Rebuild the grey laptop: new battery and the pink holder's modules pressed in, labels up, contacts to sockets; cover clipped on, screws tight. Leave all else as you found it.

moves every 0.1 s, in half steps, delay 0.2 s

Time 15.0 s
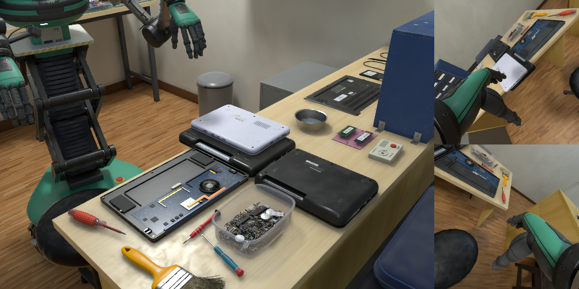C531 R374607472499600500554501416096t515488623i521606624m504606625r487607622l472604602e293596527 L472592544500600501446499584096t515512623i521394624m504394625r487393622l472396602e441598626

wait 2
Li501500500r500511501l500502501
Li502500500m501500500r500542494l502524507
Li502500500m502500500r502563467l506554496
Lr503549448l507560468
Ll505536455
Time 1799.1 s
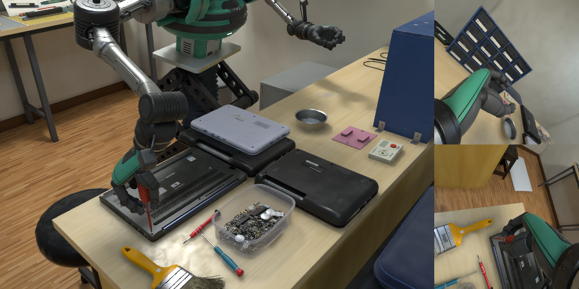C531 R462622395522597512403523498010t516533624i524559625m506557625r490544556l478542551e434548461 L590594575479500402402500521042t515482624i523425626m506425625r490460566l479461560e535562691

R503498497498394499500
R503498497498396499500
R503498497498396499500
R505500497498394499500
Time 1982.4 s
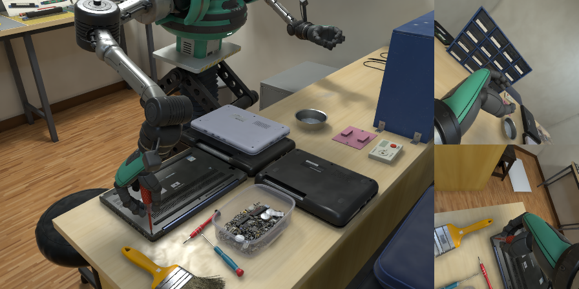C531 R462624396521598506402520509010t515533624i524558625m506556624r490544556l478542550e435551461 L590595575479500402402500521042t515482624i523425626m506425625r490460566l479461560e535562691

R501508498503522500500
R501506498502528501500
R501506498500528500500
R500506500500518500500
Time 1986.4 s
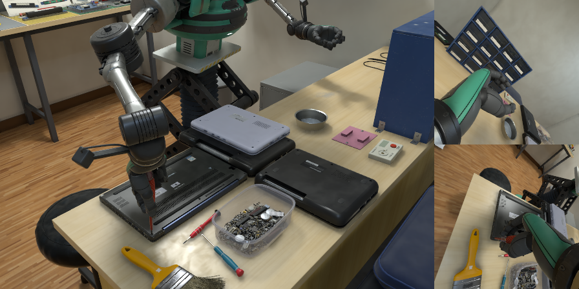C531 R464625396516598485462520590010t515533624i524558625m506556624r490544556l478542550e444564459 L590595575479500402402500521042t515482624i523425626m506425625r490460566l479461560e535562691

R500506500500518500500
hold
hold
hold
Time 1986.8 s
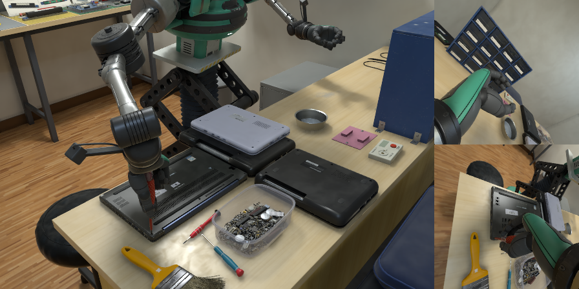C531 R464625396513598482478520595010t515533624i524558625m506556624r490544556l478542550e444564459 L590595575479500402402500521042t515482624i523425626m506425625r490460566l479461560e535562691

R500506497503512500500
R500506497503522500500
R501506498500528500500
R500506500500526500500
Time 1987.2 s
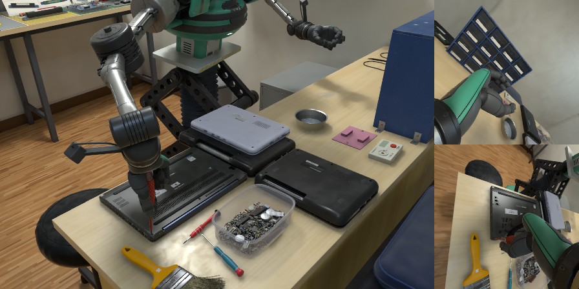C531 R463625396512598482482520596010t515533624i524558625m506556624r490544556l478542550e445565459 L590595575479500402402500521042t515482624i523425626m506425625r490460566l479461560e535562691

R500504500500518500500
hold
hold
R498506499500510500500
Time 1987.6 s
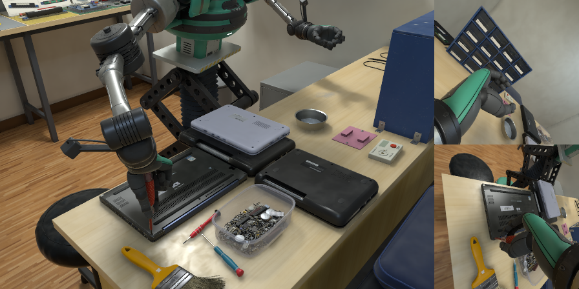C531 R464625396509598480498520598010t515533624i524558625m506556624r490544556l478542550e444565459 L590594575479500402402500521042t515482624i523425626m506425625r490460566l479461560e535562691

R500506497500522500500
R500506497500528500500
R500506497500528500500
R498506499500518500500
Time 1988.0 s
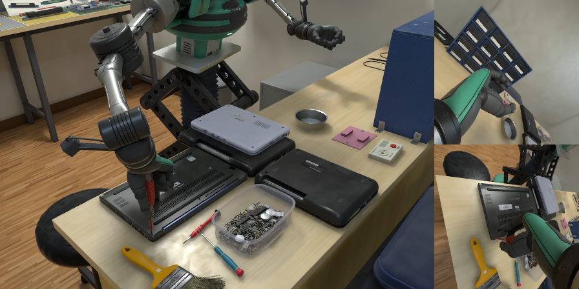C531 R464625396507598479506520598010t515533624i524558625m506556624r490544556l478542550e444565460 L590595575479500402402500521042t515482624i523425626m506425625r490460566l479461560e535562691

hold
hold
R500506500500512500500
R501506498503524500500
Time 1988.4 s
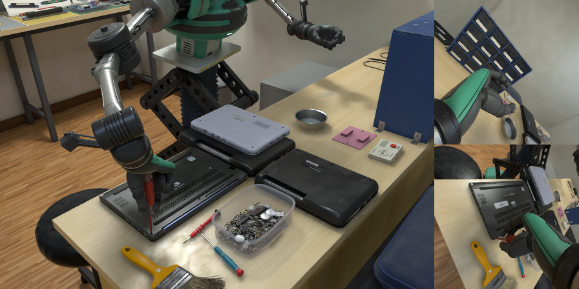C531 R464625396504598479519520596010t515533624i524558625m506556624r490544556l478542550e442564460 L590595575479500402402500521042t515482624i523425626m506425625r490460566l479461560e535562691

R501506498503528500500
R500506500500526500500
R500506500500516500500
hold
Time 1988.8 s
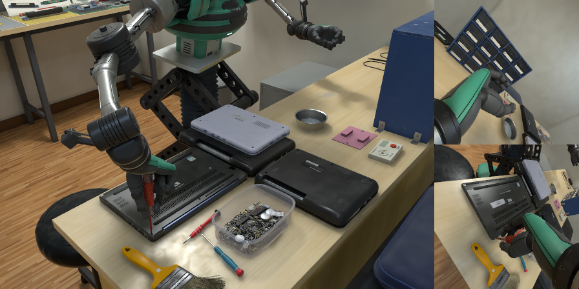C531 R464625395501598479532519593010t515533624i524558625m506556624r490544556l478542550e441564460 L590595575478500402402500522042t515482624i523425626m506425625r490460566l479461560e535562691

hold
hold
R500506500500512500500
R500506500500524500500
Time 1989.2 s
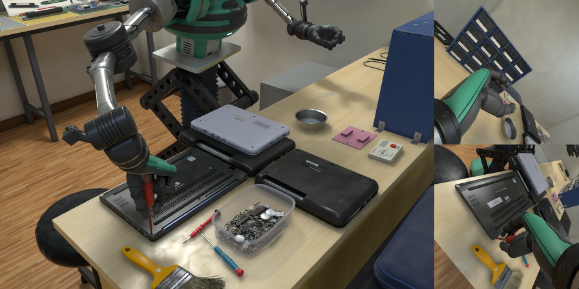C531 R464625395500598479538520590010t515533624i524558625m506556624r490544556l478542550e440564461 L590595575479500402402500521042t515482624i523425626m506425625r490460566l479461560e535562691

R500506500500528500500
R498506499501528498500
R498506499501518498500
hold
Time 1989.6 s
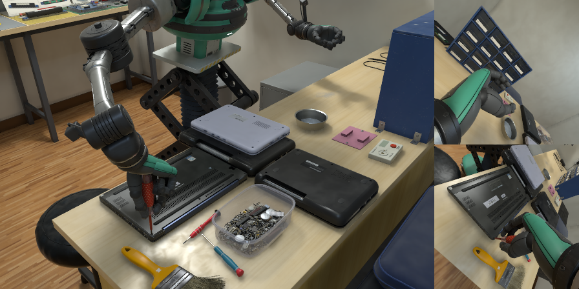C531 R464625395497598478550520584010t515533624i524558625m506556624r490544556l478542550e437563462 L590594575479500402402500521042t515482624i523425626m506425625r490460566l479461560e535562691

R500506500
hold
R500506500500502500500
R500506500500512500500
R498506499502522501500e491502505
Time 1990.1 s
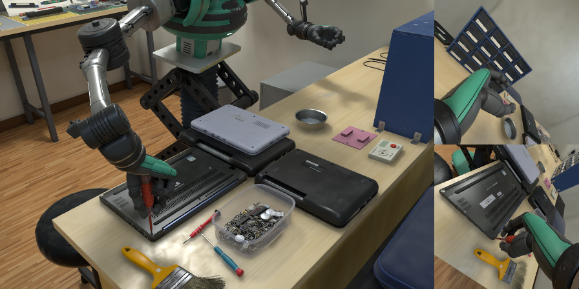C531 R464625395495598479557520580010t515533624i524558625m506556624r490544556l478542550e436562462 L590595575479500402402500521042t515482624i523425626m506425625r490460566l479461560e535562691

R498506499502528501500
R498506499501526498500
R497506500500516500500
hold
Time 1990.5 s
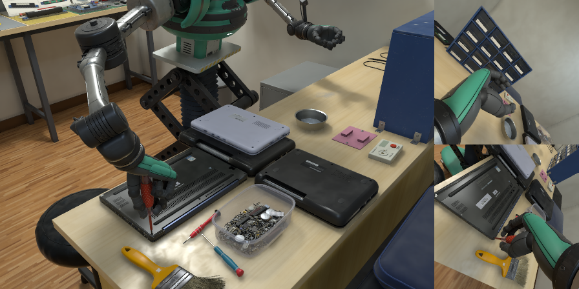C531 R464625395492598480567520572010t515533624i524558625m506556624r490544556l478542550e434562463 L590595575479500402402500521042t515482624i523425626m506425625r490460566l479461560e535562691

R497506500500502500500
hold
hold
R497506500502512501500
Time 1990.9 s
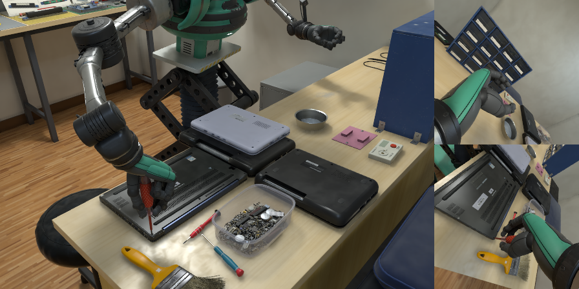C531 R463625395491598480572520566010t515533624i524558625m506556624r490544556l478542550e433562464 L590595575479500402402500521042t515482624i523425626m506425625r490460566l479461560e535562691

R500506500502524501500
R500506500500528500500
R497506500500526500500
R496506499500518500500
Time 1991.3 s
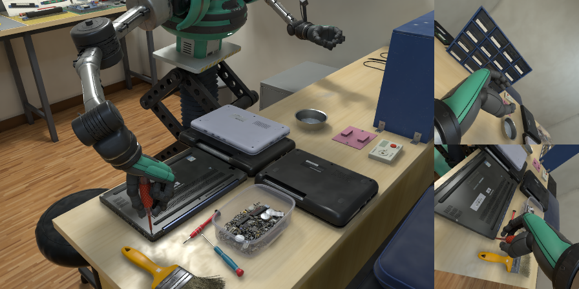C531 R463625395489598481577520560010t515533624i524558625m506556624r490544556l478542550e431562465 L590595575479500402402500521042t515482624i523425626m506425625r490460566l479461560e535562691

hold
hold
R498506499502512501500
R498506499502522501500
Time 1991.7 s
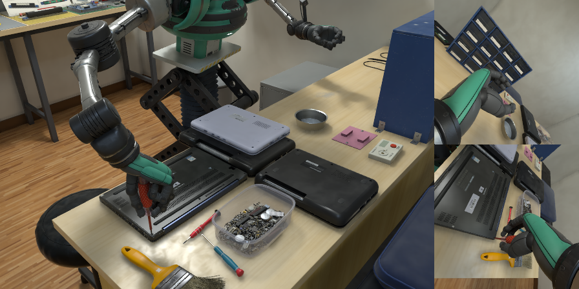C531 R463625395487598482584520550010t515533624i524558625m506556624r490544556l478542550e429564467 L590595575479500402402500521042t515482624i523425626m506425625r490460566l479461560e535562691

R498506499500528500500
R497506500500526500500t503521493m500494498
R497506500500518500500
hold
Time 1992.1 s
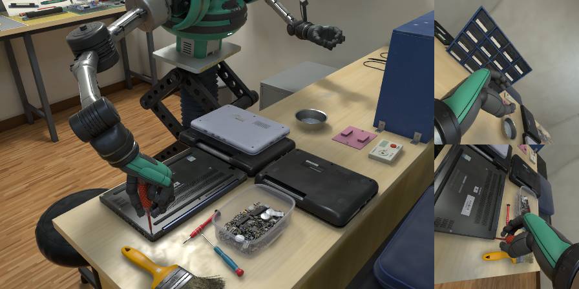C531 R463625395485598485590520538010t515533624i524558625m506556624r490544556l478542550e428566468 L590595575479500402402500521042t515482624i523425626m506425625r490460566l479461560e535562691

hold
R500500500
R499494502t502519493m500495498
R500486500i498490496
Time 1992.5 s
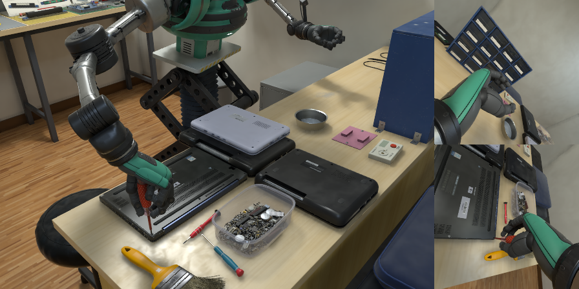C531 R463625395484598486593520531010t516533624i524558625m506556625r490544556l478542550e427567469 L590595575479500402402500521042t515482624i523425626m506425625r490460566l479461560e535562691

R500482500t501518494
hold
Rm500496498
hold
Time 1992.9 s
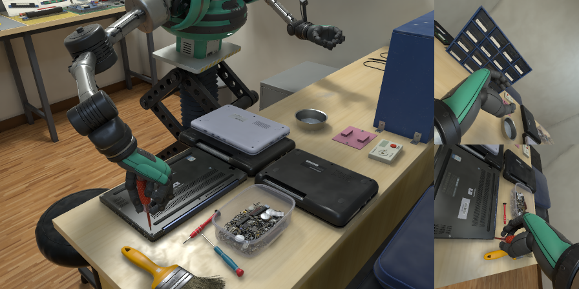C531 R463622395484598486593520531010t516533624i524559625m506557625r490544556l478542550e426567469 L590594575478500402402500522042t515482624i523425626m506425625r490460566l479461560e535562691

hold
R502500501500468500500
R503500503500434500500
R502500501500424500500t501517495i499490497
R499500502500434500500e535466472
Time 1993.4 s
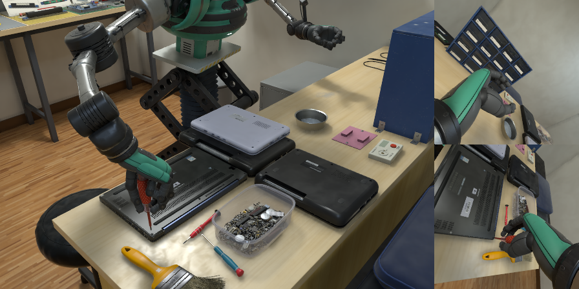C531 R463623395486598484587520545010t516533624i524559625m506557625r490544556l478542550e427565468 L590594575479500402402500521042t515482624i523425626m506425625r490460566l479461560e535562691

R494498501498442499500i498491497
R497500500498446499500t501517494
R499500502499440502500
R502502501499420502500
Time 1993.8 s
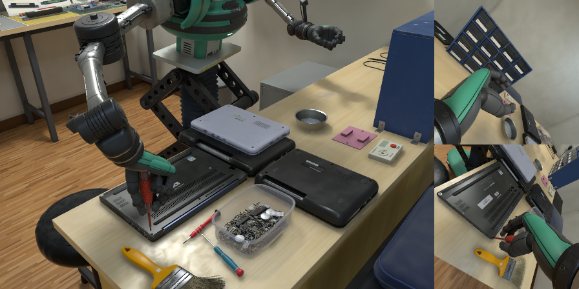C531 R463622395496598479556520580010t516533624i525558625m506557625r490544556l478542550e435558462 L590595575479500402402500521042t515482624i523425626m506425625r490460566l479461560e535562691

R502502501499400502500
R502502501499390502500
R500502503499388502500
R499502502499388502500
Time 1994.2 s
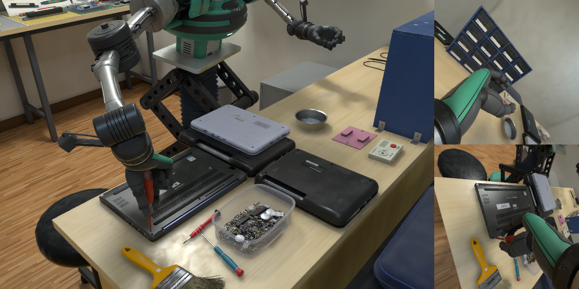C531 R464623395510597480500520598010t516533624i524559625m506557625r490544556l478542550e443563459 L590595575479500402402500521042t515482624i523425626m506425625r490460566l479461560e535562691

R499502502499390502500
R499502502499390502500
R500502500499388502500
R500502500500388500500
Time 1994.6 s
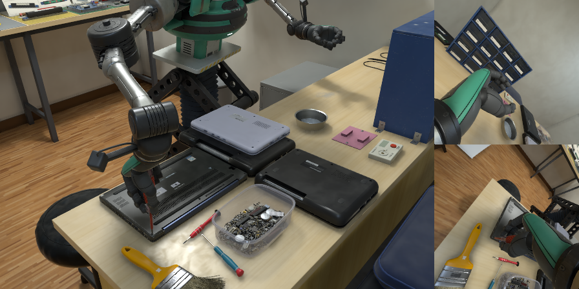C531 R464623396521597493429521567010t516533624i524559625m506557625r490544556l478542550e443561459 L590594575479500402402500521042t515482624i523425626m506425625r490460566l479461560e535562691

R499500502500400500500
R500500503500438500500
hold
hold
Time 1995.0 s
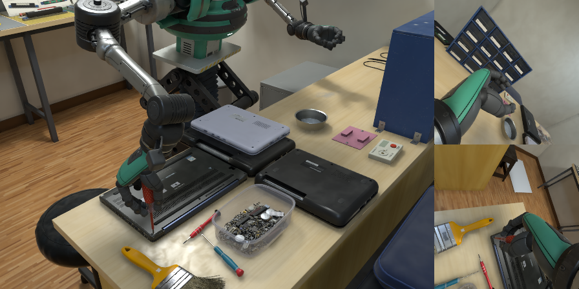C531 R464623396520598509402520500010t516533624i524559625m506557625r490544556l478542550e435551461 L590594575479500402402500521042t515482624i523425626m506425625r490460566l479461560e535562691

hold
hold
hold
R500496500
hold
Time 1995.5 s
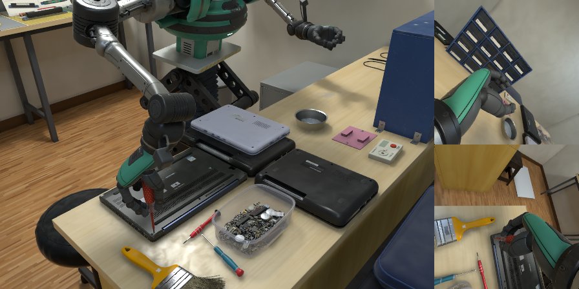C531 R464624396520598510402520497010t516533624i524559625m506557625r490544556l478542550e434548461 L590594575479500402402500521042t515482624i523425626m506425625r490460566l479461560e535562691

hold
R497500500
R494500501t501520493i498489496m499494498
R492502501
